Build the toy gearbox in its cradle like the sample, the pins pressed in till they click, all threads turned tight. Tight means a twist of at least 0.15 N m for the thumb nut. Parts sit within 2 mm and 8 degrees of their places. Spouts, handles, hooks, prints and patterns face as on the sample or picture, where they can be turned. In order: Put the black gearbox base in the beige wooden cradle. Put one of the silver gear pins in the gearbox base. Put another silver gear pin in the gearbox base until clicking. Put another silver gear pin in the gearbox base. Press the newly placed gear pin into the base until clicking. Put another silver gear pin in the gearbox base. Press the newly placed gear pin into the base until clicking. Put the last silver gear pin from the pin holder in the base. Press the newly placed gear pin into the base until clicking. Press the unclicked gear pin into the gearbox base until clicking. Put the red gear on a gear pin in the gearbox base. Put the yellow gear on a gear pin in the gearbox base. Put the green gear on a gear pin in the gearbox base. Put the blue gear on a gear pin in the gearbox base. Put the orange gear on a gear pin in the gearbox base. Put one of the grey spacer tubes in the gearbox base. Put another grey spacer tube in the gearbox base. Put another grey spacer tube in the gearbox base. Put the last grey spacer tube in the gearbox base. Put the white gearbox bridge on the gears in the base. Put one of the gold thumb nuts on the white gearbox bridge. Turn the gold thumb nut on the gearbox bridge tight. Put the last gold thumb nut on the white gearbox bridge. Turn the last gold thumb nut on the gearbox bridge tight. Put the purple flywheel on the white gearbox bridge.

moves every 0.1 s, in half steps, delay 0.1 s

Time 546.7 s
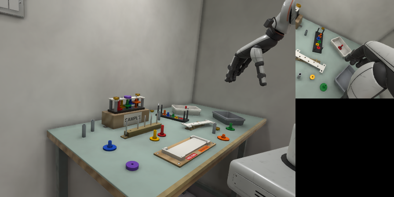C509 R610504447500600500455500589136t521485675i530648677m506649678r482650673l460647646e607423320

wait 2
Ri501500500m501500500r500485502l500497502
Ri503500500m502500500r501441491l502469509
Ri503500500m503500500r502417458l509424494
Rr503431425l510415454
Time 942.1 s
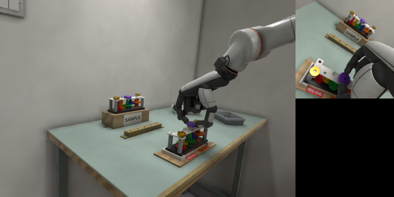C509 R542543391500600500434500575014t524541655i525590656m509563592r486559582l469559574e633455293

R497502496
R497506496
R500506500
R502506501
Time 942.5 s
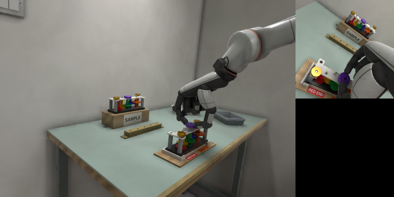C509 R541544391500600500434500575014t524541655i525590656m509563592r486559582l469559574e633455293

R502506501499500502500
R502506501
R502508501
R502510501
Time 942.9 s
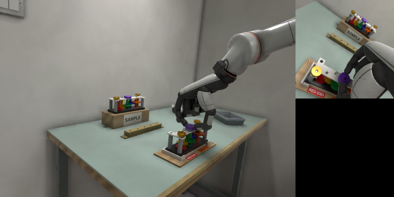C509 R541546391500600500434500575014t524541655i525590656m509563592r486559582l469559574e633455293

R501510498
R501506498
hold
R502498501
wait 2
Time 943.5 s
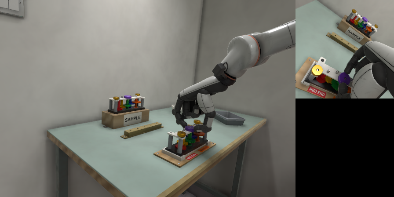C509 R541547391500600500434500575014t524541654i525590656m509563592r486559582l469559574e632455294

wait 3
Rt501502499i500498499r500501499
Rt500501500i500499500r500500499
Rt500499500i500501500r500499500
Rt500498500i500502500r500500501
Rt500498500i500503500
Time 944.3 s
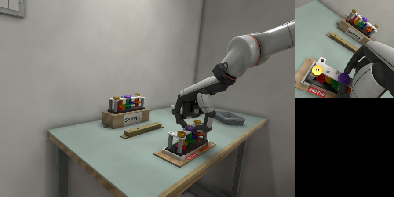C509 R541547391500600500434500575016t524540655i525591656m509563592r486559582l469559574e632455294

Rt499497500
Rt499495500i499506500m500499505r500499503l500498503
Rt499497500m500499508l500498505
Rt500498500m500500509l500500505
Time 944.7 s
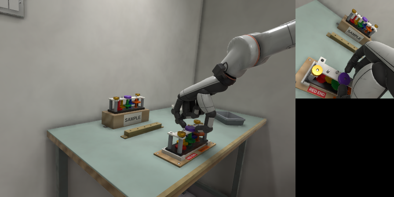C509 R541547391500600500434500575022t523535654i524596656m509562595r486559584l469558576e632455294

Rm499500507r500500503l500500504
Rm499500505
Rr500500503l500500502
R503492499m500500502r500500503l501500502
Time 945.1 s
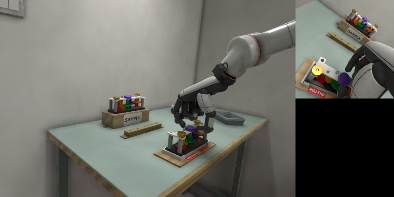C509 R541547391500600500434500575024t523534654i524598656m508562604r486558588l469557581e632455294

R503478499r500500503
R504460495r500500503
R511442487r500500503l500499501
R519428480r500499502
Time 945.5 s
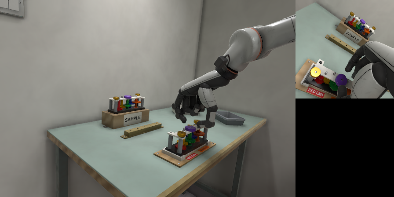C509 R542541390499600500434500575024t523534654i524598656m509562605r486558591l469557583e633456292

R526424470r500499502
R529428468l501499501
R525442472
R519454478l501499501
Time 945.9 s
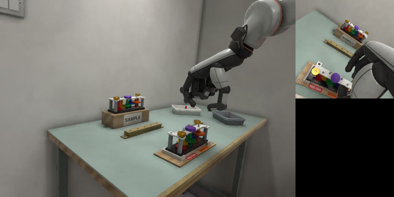C509 R547526384499600501434499575024t523534655i524598656m509562605r486557594l469556584e640458284

R513468486
R509480491
hold
hold
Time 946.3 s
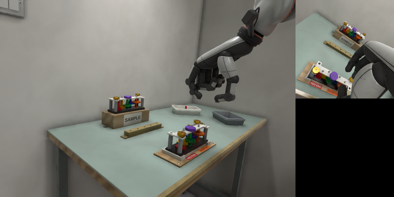C509 R550520381499600500434499575024t523534655i524598656m509562605r486557594l470555585e643459281

hold
R502498501
hold
hold
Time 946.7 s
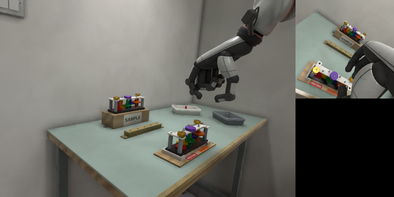C509 R550520381500600500434500575024t523534655i524598656m509562605r486557594l470555585e643459281

hold
hold
hold
hold
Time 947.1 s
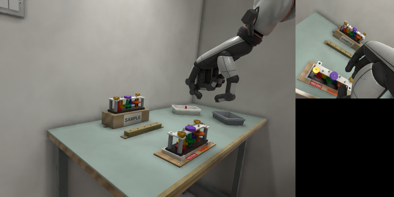C509 R550520381500600500434500575024t523534655i524598656m509562605r486557594l470555585e643459281

hold
hold
hold
hold
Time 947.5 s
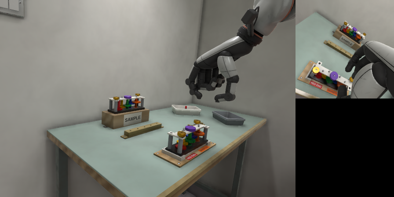C509 R550520381500600500434500575024t523534655i524598656m509562605r486557594l470555585e643459281

done
